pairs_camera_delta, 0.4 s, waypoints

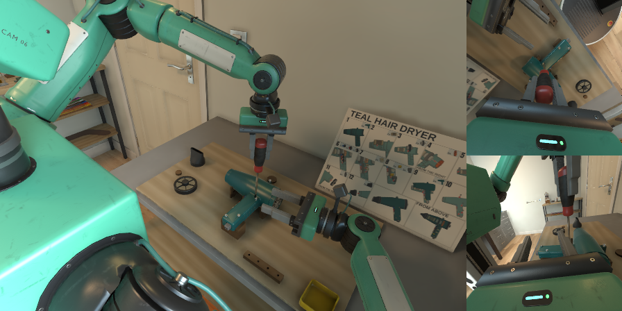R 96 113 661, -87 -30 39, 49 -49 72, 56. L 69 -5 690, -2 82 58, -100 -6 5, 29. Base. Camera 651, 2 -81 -58

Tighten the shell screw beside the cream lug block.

R: position x=+0 y=+0 z=+0 rotation rx=+0.1 ry=+0.0 rz=+0.0 | L: position x=+4 y=-1 z=+6 rotation rx=+0.4 ry=-7.1 rz=-5.5 grip=-29 | base forward=+0 left=+0 turn_left=+0.0
